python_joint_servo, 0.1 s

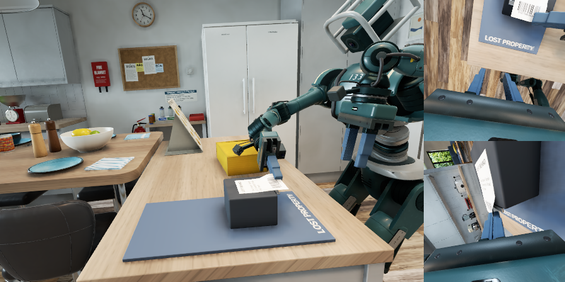R joints 72 -15 -81 51 110 -35 42, 479 323 92, 1 90 -43, 1 -43 -90, 0. L joints 53 98 -39 126 97 -91 31, 334 400 152, 17 0 -98, 0 -100 0, 40. Torso joints 381. Base. Camera 657 887 328, -3 -97 -23, -100 5 -6
right.servo_j([1.260, -0.269, -1.405, 0.882, 1.913, -0.603, 0.728])
right.gripper.move(0.000)
left.servo_j([0.933, 1.705, -0.680, 2.204, 1.696, -1.581, 0.544])
left.gripper.move(0.040)
torso.move(0.381)
base.move(0.000, 0.000, 0.000)

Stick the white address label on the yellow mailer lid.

right.servo_j([1.306, -0.260, -1.401, 0.912, 1.903, -0.614, 0.788])
